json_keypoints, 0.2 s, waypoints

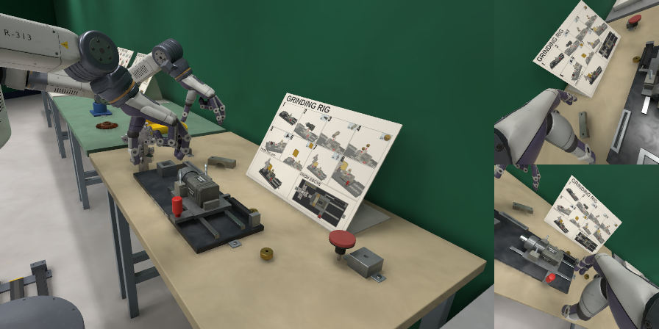R 501 -328 212, 0 0 -100, 98 17 0, 71, tips 15 4 124, 23 90 126, 6 90 125, -10 41 66, -22 39 59. L 667 37 183, -1 0 -100, -94 34 1, 96, tips 15 12 123, 23 -106 124, 6 -106 125, -10 -40 66, -21 -39 59. Base. Camera 458 -996 466, 31 87 -38, 95 -32 4
{"right": {"points": [500.4, -328.3, 332.0, 455.9, -336.2, 211.9, 545.3, -320.5, 212.0], "thumb": [14.9, 3.8, 124.1], "index": [23.4, 89.6, 125.6], "middle": [6.4, 89.6, 125.4], "ring": [-9.9, 40.8, 65.7], "little": [-21.7, 39.5, 59.4]}, "left": {"points": [667.9, 37.2, 302.6, 612.1, 56.7, 183.2, 721.3, 17.8, 182.0], "thumb": [15.1, 12.3, 123.0], "index": [23.2, -105.6, 124.3], "middle": [6.2, -106.2, 125.3], "ring": [-9.7, -39.8, 65.8], "little": [-21.4, -39.2, 59.4]}, "base": [0.0, 0.0, 0.000]}

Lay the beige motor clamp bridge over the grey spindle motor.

{"right": {"points": [500.7, -329.3, 331.6, 455.9, -336.1, 211.6, 545.6, -321.2, 211.7], "thumb": [14.8, 4.0, 124.2], "index": [23.5, 89.4, 125.6], "middle": [6.5, 89.5, 125.4], "ring": [-9.9, 40.8, 65.3], "little": [-21.5, 39.5, 59.4]}, "left": {"points": [729.3, 72.6, 214.2, 682.4, 105.7, 93.9, 777.4, 39.0, 94.4], "thumb": [15.0, 12.0, 123.1], "index": [22.6, -105.6, 124.2], "ring": [-9.8, -39.8, 65.8], "little": [-20.6, -38.6, 59.5]}, "base": [0.0, 0.1, 0.000]}
